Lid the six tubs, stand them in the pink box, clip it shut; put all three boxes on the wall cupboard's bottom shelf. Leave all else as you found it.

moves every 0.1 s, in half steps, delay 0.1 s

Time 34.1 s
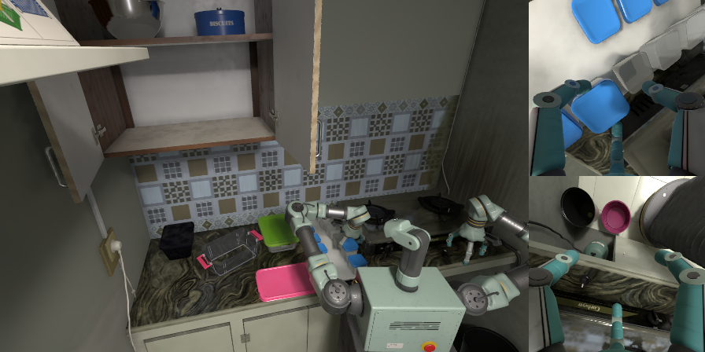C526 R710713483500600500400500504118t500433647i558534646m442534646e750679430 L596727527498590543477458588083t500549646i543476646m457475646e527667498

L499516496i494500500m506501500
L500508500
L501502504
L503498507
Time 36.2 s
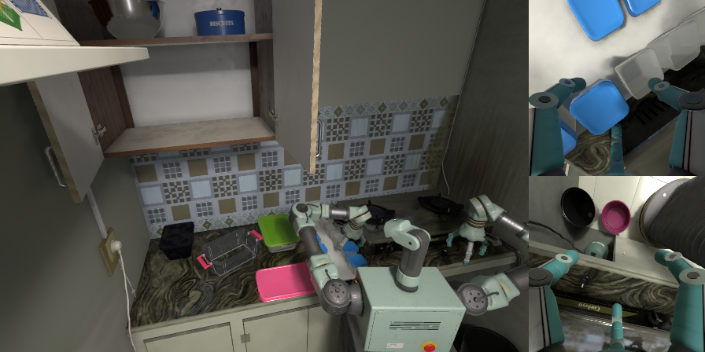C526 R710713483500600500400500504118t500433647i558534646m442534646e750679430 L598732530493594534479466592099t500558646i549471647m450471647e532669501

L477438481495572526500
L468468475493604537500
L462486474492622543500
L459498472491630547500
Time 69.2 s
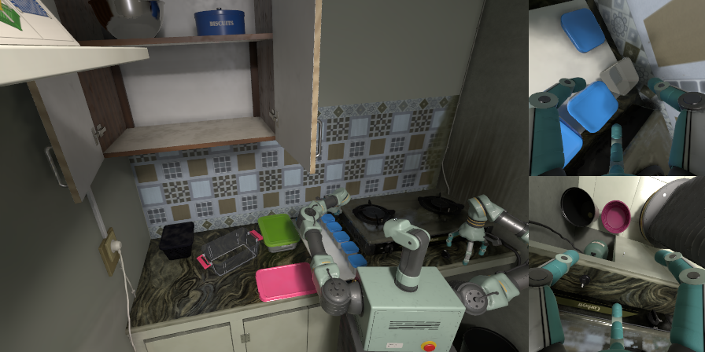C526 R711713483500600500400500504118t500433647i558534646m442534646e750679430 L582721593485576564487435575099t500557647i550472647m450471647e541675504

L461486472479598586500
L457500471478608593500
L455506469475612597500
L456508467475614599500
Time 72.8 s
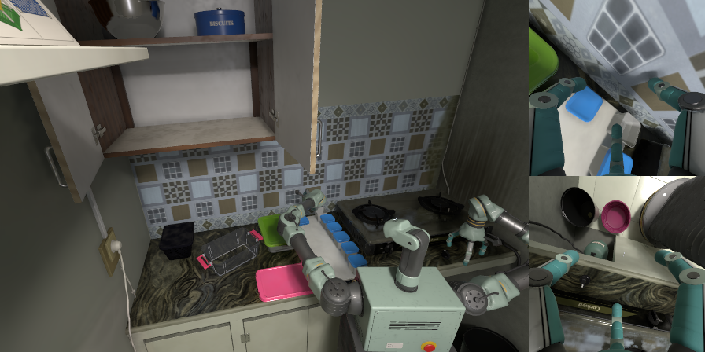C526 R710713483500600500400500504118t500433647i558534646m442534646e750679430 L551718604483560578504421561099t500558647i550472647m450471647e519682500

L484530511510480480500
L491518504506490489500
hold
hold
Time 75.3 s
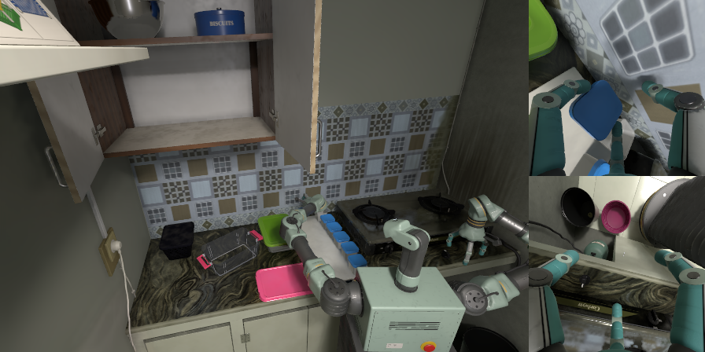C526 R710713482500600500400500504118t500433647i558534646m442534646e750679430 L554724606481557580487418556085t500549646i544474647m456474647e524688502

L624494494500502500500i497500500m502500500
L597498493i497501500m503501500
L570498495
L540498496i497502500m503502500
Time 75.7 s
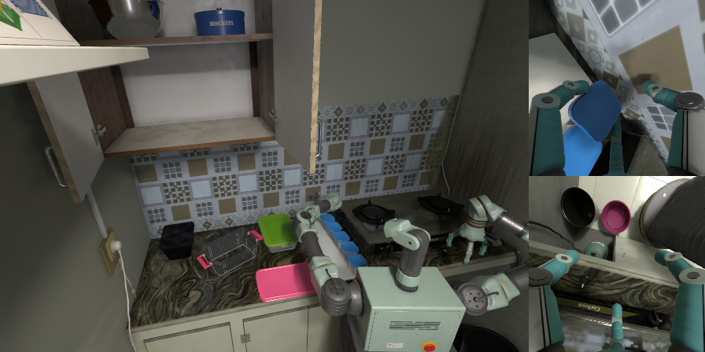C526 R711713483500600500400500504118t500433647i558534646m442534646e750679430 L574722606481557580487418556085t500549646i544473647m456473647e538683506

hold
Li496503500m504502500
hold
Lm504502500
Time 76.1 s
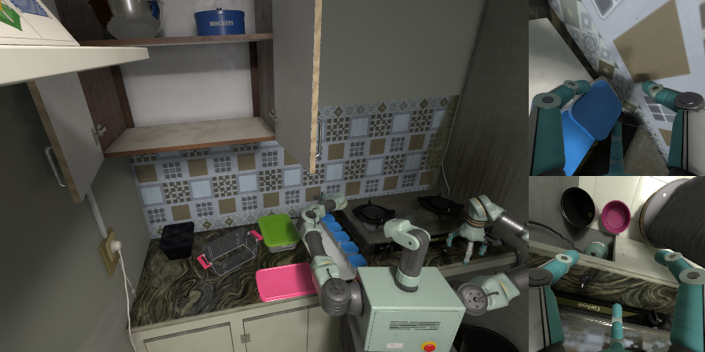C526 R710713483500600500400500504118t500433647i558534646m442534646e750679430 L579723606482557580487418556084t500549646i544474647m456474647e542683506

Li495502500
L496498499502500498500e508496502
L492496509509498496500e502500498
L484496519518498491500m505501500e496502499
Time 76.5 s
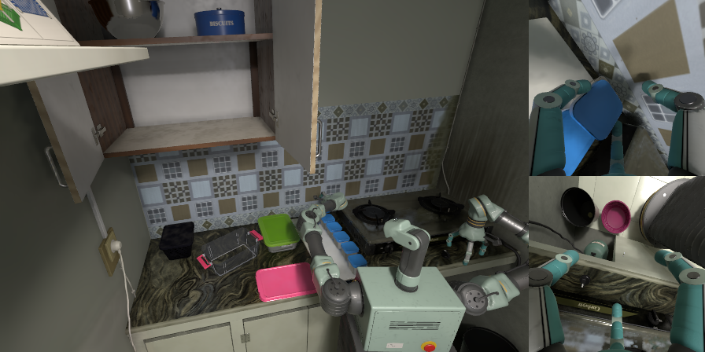C526 R710713483500600500400500504118t500433647i558534646m442534646e750679430 L579723606482557580487418556083t500549646i543476647m456475647e542683506

L481504525527498489500i495501499e492510500
L479514522529498487500e487516502
L485522513e491522502
L491524506m506501500e498518502
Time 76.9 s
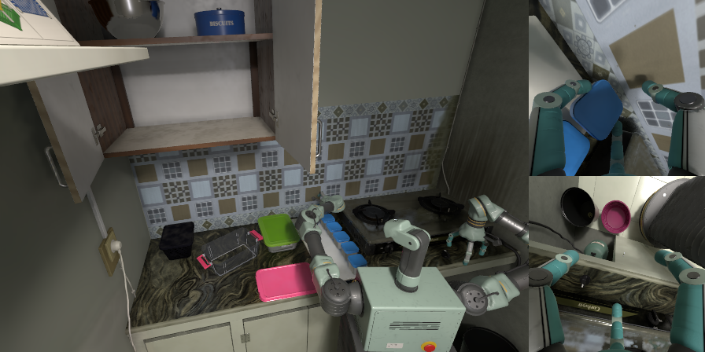C526 R710713483500600500400500504118t500433647i558534646m442534646e750679430 L577723610483549585483413547083t500549646i543476647m456475647e541683506

L496518501e504518503
L498510500502500498500e504512501
L502502500
L503498505i495500500
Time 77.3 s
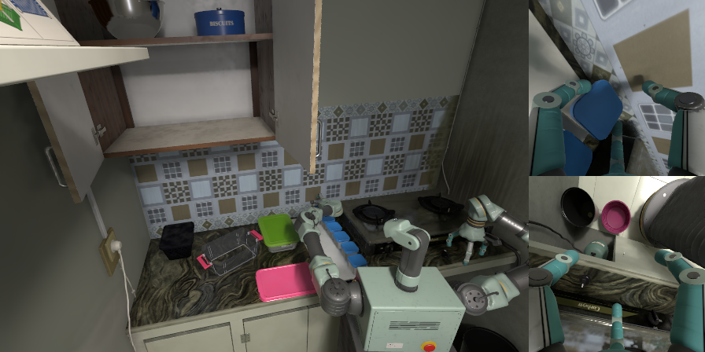C526 R710713483500600500400500504118t500433647i558534646m442534646e750679430 L576726611484545588481411542083t500549646i543476646m457476647e540685506

L505498507m506501499
L504498509i494500500
L506502509493500505500m507501499
L504506509484500511500
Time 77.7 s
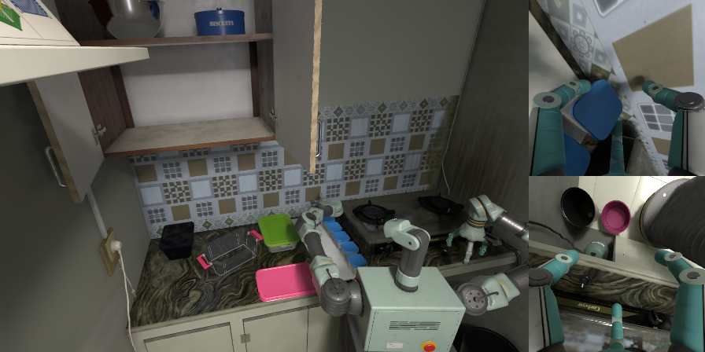C526 R710713483500600500400500504118t500433647i558534646m442534646e750679430 L577727612484545588480411542083t500549646i543475647m457476647e542686507

L506510509477500516500
L507512507475500515500t500505500i497499500m502498500
L503510505481500513500t500509500i502496500m498495500
Li503495500m496495500
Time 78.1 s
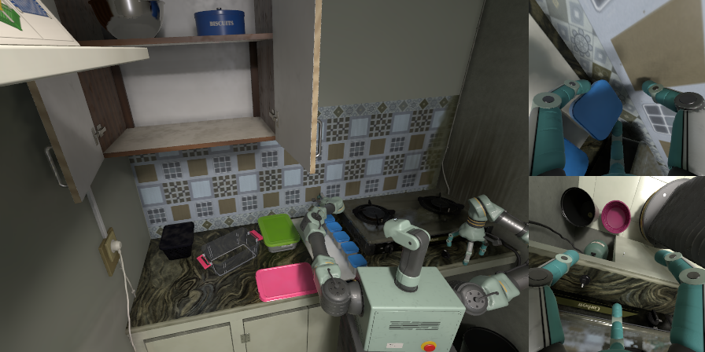C526 R711713483500600500400500504118t500433647i558534646m442534646e750679430 L578729614481553582487415552085t500551647i544475647m457475646e551687507

Li504496500m496496500
L498498498498500500500i504498500m496498500
Li504500500m496500500
hold
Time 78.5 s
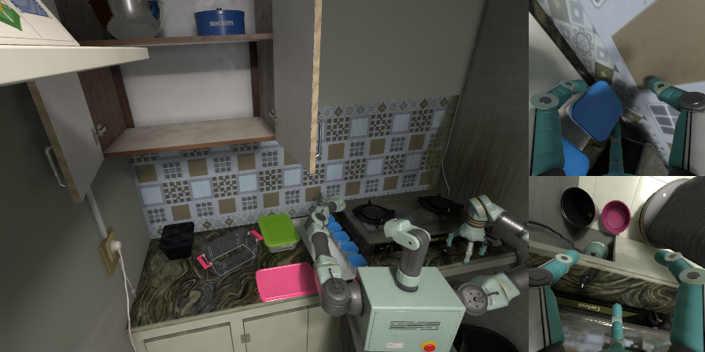C526 R710713483500600500400500504118t500433647i558534646m442534646e750679430 L578729614479555581489417554097t500557647i547470647m453470647e552687508

L499496496
hold
hold
hold
hold
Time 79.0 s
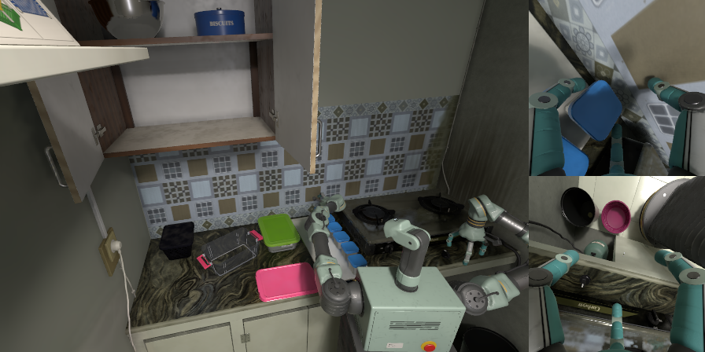C526 R710713483500600500400500504118t500433647i558534646m442534646e750679430 L578729614480556580488417555099t500558647i550471647m450471647e552687508

hold
hold
L497496495
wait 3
L499458496
L497420495500502502500
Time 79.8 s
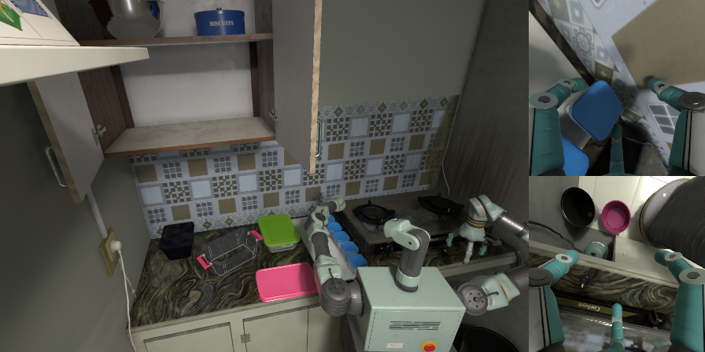C526 R710713483500600500400500504118t500433647i558534646m442534646e750679430 L578729614480556580488417555099t500558647i550471647m450471647e552687508

L491400492497512516500
L484412489493526535500
L474446485486544560500
L465476481482560584500
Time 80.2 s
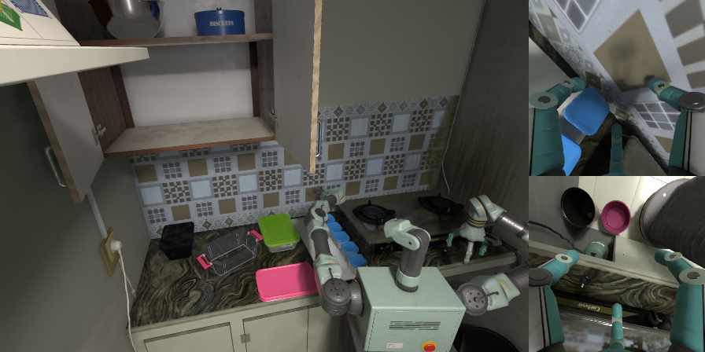C526 R711713483500600500400500504118t500433647i558534646m442534646e750679430 L577716614480555581500418557099t500558647i550471647m450471647e551680506

L460498478478572600500
L456508475477576608500
L456510475477578610500
L456512475475578609500
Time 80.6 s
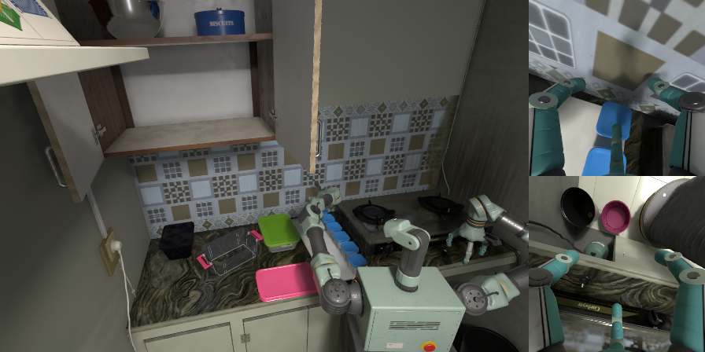C526 R710713483500600500400500504118t500433647i558534646m442534646e750679430 L572716611481555581558439554099t500558647i550471647m450471647e544674504

L460520478475576605500
L461532478477568595500
L472562484485550568500e477522504
L482588488
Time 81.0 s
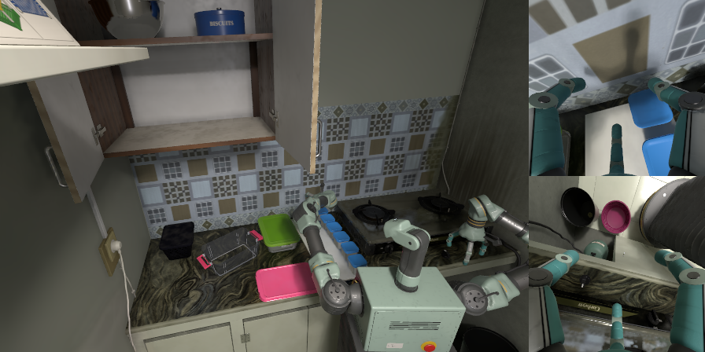C526 R710713483500600500400500504118t500433647i558534646m442534646e750679430 L566719608483556581595488528099t500558647i550471647m450471647e538670502

L491592494
L496578497
L498556498
L499540496
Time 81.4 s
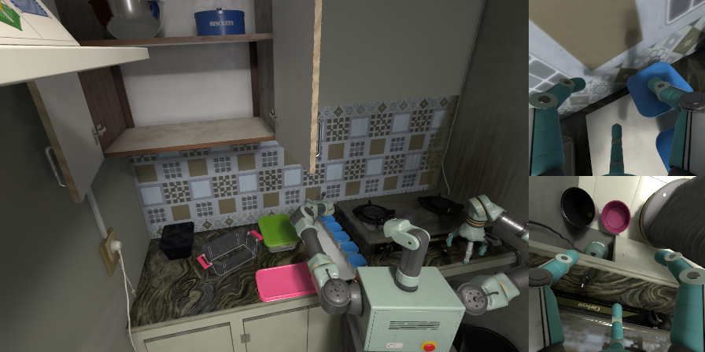C526 R710713483500600500400500504118t500433647i558534646m442534646e750679430 L565732607484556581598500520099t500558646i550471647m450471647e536676504

L499532494
L499528496
L498516498
L498502498
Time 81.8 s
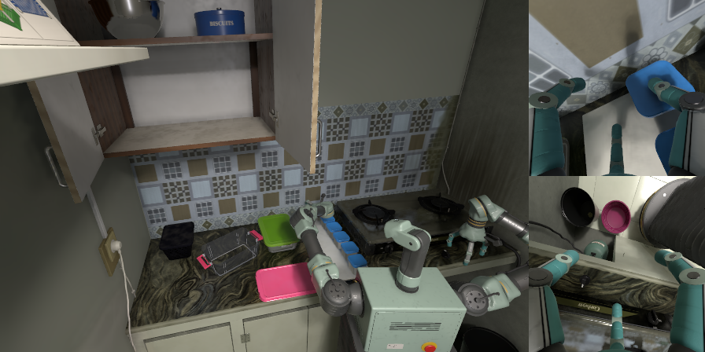C526 R710713482500600500400500504118t500433647i558534646m442534646e750679430 L565733607485554583598497521099t500558646i550471647m450471647e535678504

L499488496
L499476496t500500501
L499474496
hold
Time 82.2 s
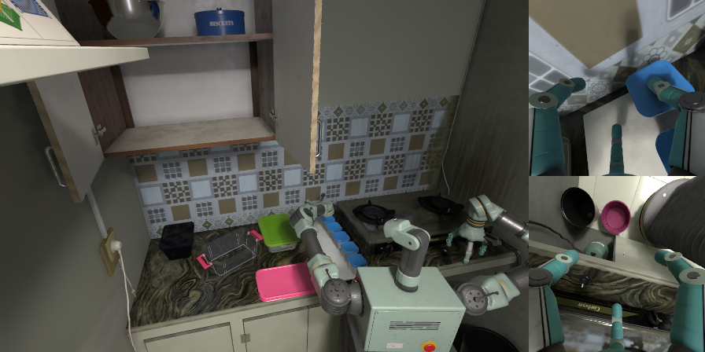C526 R710713483500600499400500504118t500433647i558534646m442534646e750679431 L565732607484556581598498520099t500558647i550471647m450471647e535677504

hold
hold
hold
hold
hold
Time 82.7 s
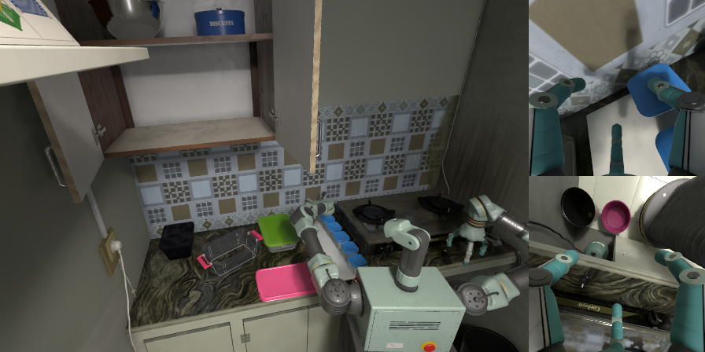C526 R710713483500600500400500504118t500433647i558534646m442534646e750679430 L565730607484556581598500520099t500558647i550471647m450471647e536676503

L497456493
L491420484498496498500t500504499i504498500m496498500
L476410457492476480500t500513499i511494500m489494500
L458432423483454460500t500514500i512493500m488493500
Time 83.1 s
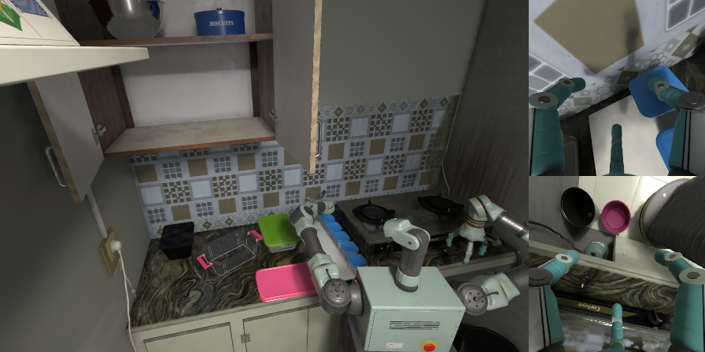C526 R710713483500600500400500504118t500433647i558534646m442534646e750679430 L565726607483556581598499520101t500558647i550471647m450471647e535673503

L442460393477434442500
L433480375474424434500
L428490368473420430500
L427494363471418427500
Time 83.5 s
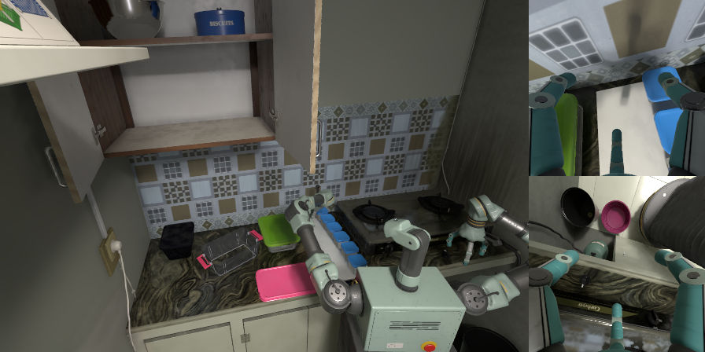C526 R711713483500600500400500504118t500433647i558534646m442534646e750679430 L557718594478568570586480547128t500572647i562464647m438464647e528664497

L425496361471416427500
L425496361469416429500
L423496361471416431500
L423496363470414437500e401504434
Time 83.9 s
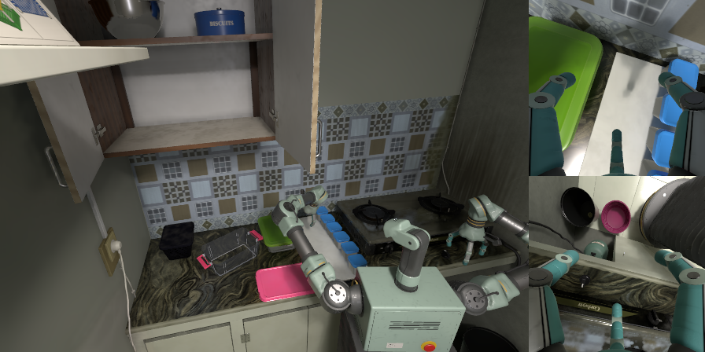C526 R710713483500600500400500504118t500433647i558534646m442534646e750679430 L547718573481584550547463580128t500573647i562464647m438464647e513660489

L425496363469408449500e419498437
L427498363466400465500
L427498363462396476500
L427498363460394484500
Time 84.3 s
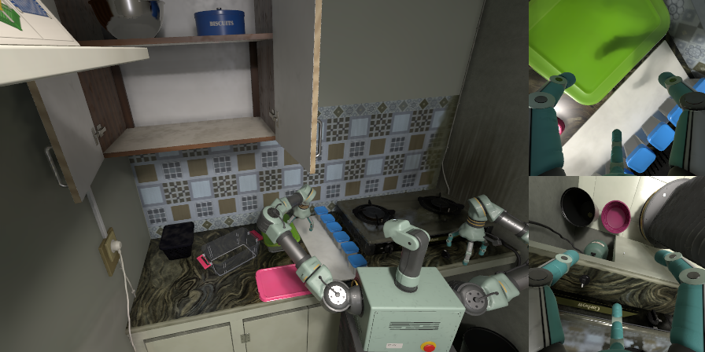C526 R710713483500600500400500504118t500433647i558534646m442534646e750679430 L536718552489595530495470595128t500573647i562464647m438464647e499660479

L427498365460394486500
L425498365460394486500
L425500365458394486500
L426504367458396486500
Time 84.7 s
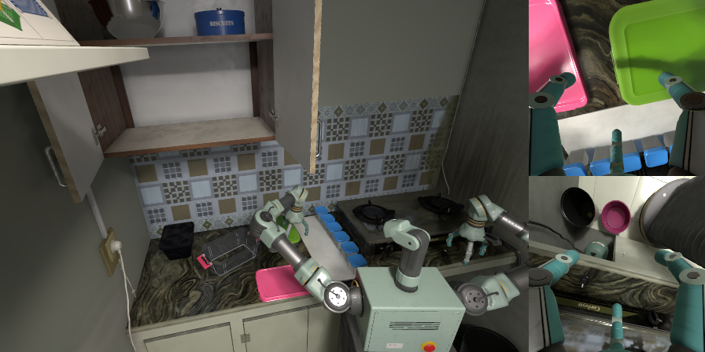C526 R710713483500600500400500504118t500433647i558534646m442534646e750679430 L525718531489599504443491582128t500573647i562464647m438464647e491659471

L434522381462406488500e435550445
L446544402469422490500
L462580433479448494500
L477606459
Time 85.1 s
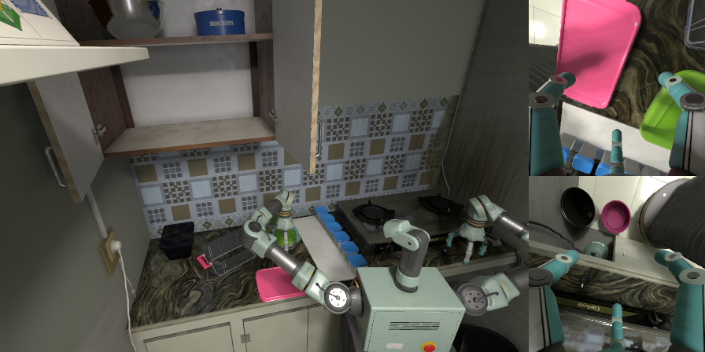C526 R710713483500600500400500504118t500433647i558534646m442534646e750679431 L515722510502598480409510540128t500573647i562464647m438464647e479668459

L490616480
L496612487
L500596488500498500500
L501580482
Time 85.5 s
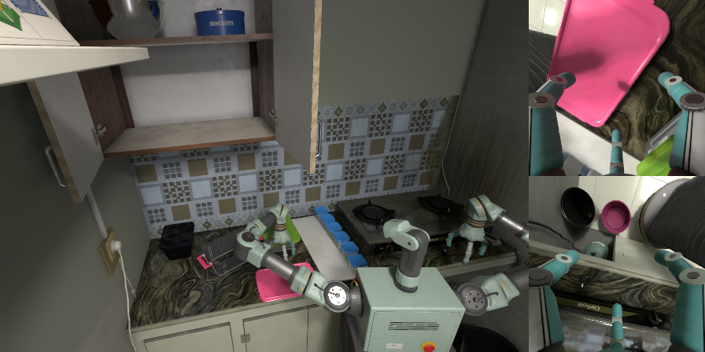C526 R710713483500600500400500504118t500433647i558534646m442534646e750679431 L513737506504597476406512532128t500573647i562464647m438464647e476676459

L505554466500498500500
L507530453500496500500
L508512451
L506502458
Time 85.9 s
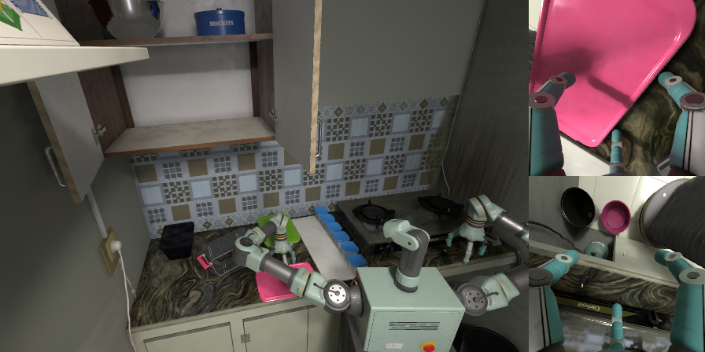C526 R710713483500600500400500504118t500433647i558534646m442534646e750679431 L513747503505597476406512531128t500573647i562464647m438464647e474682457

L503498472
hold
hold
hold
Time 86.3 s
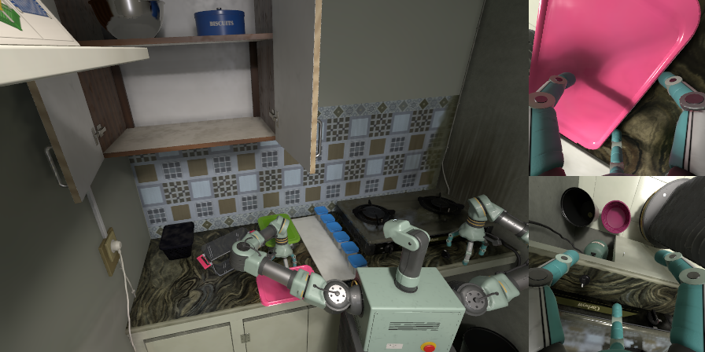C526 R710713483500600500400500504118t500433647i558534646m442534646e750679431 L514748498505597476405512530129t500573647i562464647m438464647e472683454

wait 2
L500498498
L502498498
hold
L502498500
hold
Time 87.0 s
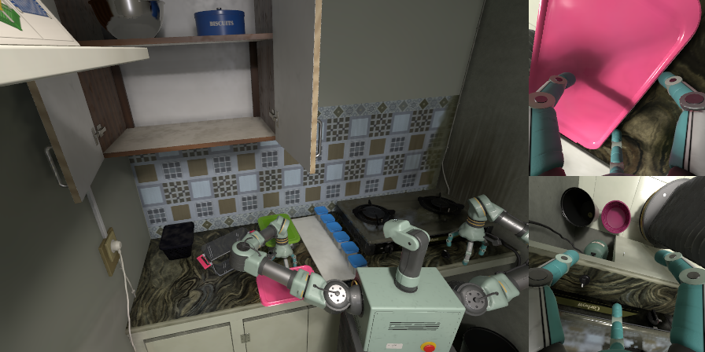C526 R710713483500600500400500504118t500433647i558534646m442534646e750679431 L515748497505597476405512530129t500573647i562464647m438464647e472683454

hold
hold
L497454504
L496410507
L495372513e514440501
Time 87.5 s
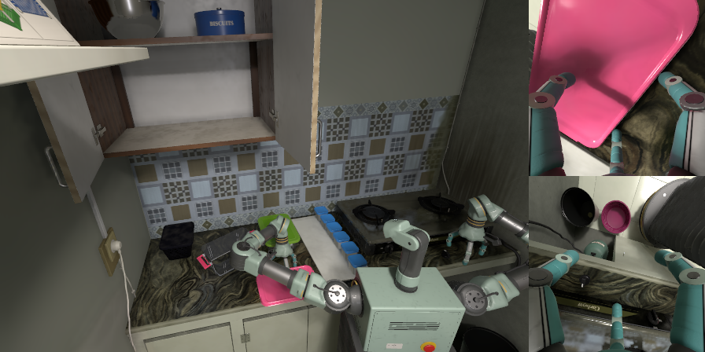C526 R710713483500600500400500504118t500433647i558534646m442534646e750679431 L514746498505597476405512530129t500573647i562464647m438464647e472683454

L491360517t500495500i497502500m504502500e520430502
L475370522502504500500t500494500e520432500
L454390526504508499500i497502500e517440495
L426418532509518498500t500489501i485509502m515509502e510458490
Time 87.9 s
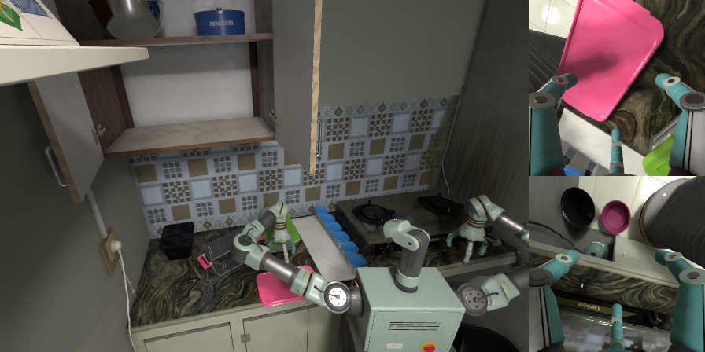C526 R710713483500600500400500504118t500433647i558534646m442534646e750679431 L512726501505597477406512531121t500568647i560465647m441466647e474674454

L401444538511526498500t500501500i499501500m501501500e502478488
L379466544513532498500t500489501i483510501m518510501e498492489
L367480545513536498500t500505499i506497499m494497499e497502495
L360486548515538499500t500504499m493496499e500504502
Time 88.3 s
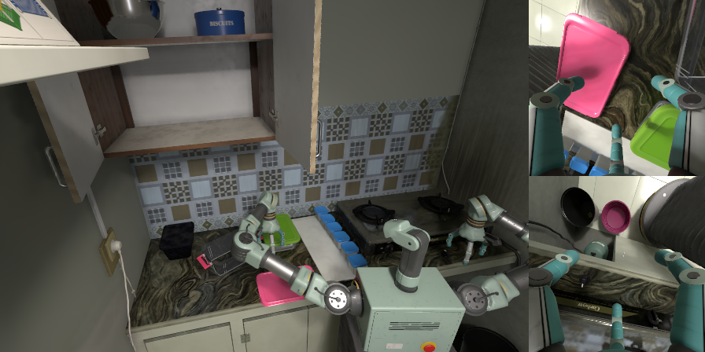C526 R710713483500600500400500504118t500433647i558534646m442534646e750679431 L498717507504598481410512543099t500560648i549472648m452472648e475669452

L358488548515538499500e502504509
L358490548515538499500e506508520
L358490548515538499500
L358490550515538499500
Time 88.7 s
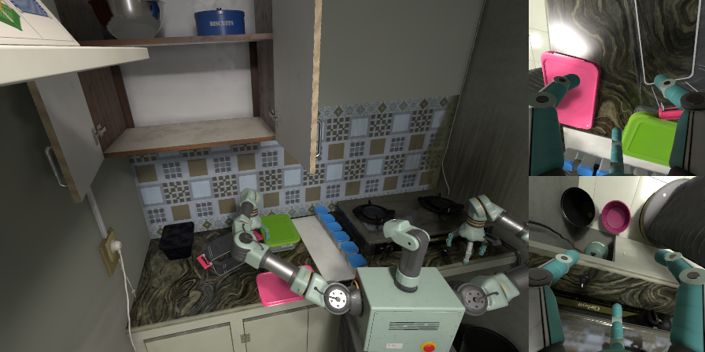C526 R710713483500600500400500504118t500433647i558534646m442534646e750679431 L476716515503599488421509560117t500567647i558467647m442467647e474670452

L362492548515538499500e531506559
L384504540515532499500
L411518529512526500500
L439526519508518500500
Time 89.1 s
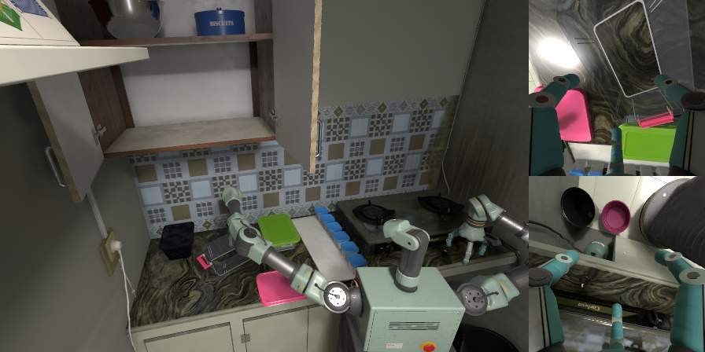C526 R710713483500600500400500504118t500433647i558534646m442534646e750679430 L455716523503600495434505575118t500567647i558467647m442467647e479671461

L459524512
L476514506504506501500
hold
hold
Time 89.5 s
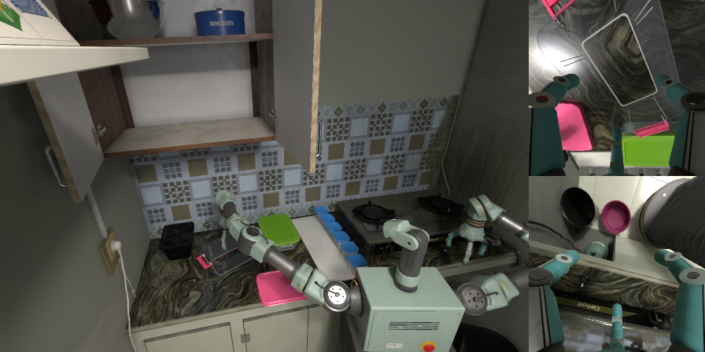C526 R710713483500600500400500504118t500433647i558534646m442534646e750679430 L450719524503600497438504578118t500567647i558467647m442467647e480673464

L500498498
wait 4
L502496498
hold
hold
hold
L505520493
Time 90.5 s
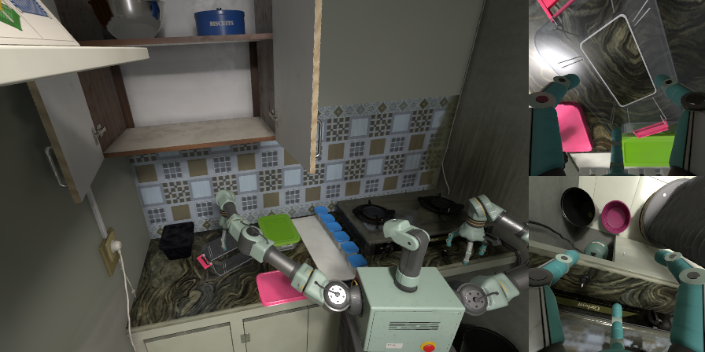C526 R710713483500600500400500504118t500433647i558534646m442534646e750679430 L449719525502600498438503579118t500567647i558467647m442467647e480673464

L506544489
L507564487
L505570487500500500500
L506570489
